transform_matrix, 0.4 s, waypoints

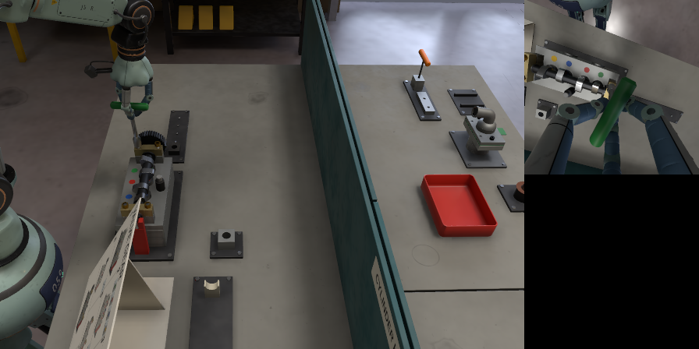R 263 257 249, -12 -4 -99, 20 98 -7, 4, tips 0 -12 147, 9 6 147, -5 4 146. Base. Camera 497 -758 977, 6 73 -68, 100 -6 3
matrix: -0.973 0.197 -0.117 0.263 0.203 0.978 -0.044 0.257 0.106 -0.066 -0.992 0.249; gripper: 0.004; thumb: 0.000 -0.012 0.147; index: 0.009 0.006 0.147; middle: -0.005 0.004 0.146
base: 0.000 0.000 0.000

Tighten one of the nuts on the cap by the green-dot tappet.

matrix: -0.445 0.889 -0.106 0.263 0.889 0.453 0.064 0.255 0.105 -0.066 -0.992 0.248; gripper: 0.000; thumb: 0.001 0.002 0.139; index: -0.002 -0.006 0.138; middle: -0.002 0.000 0.144
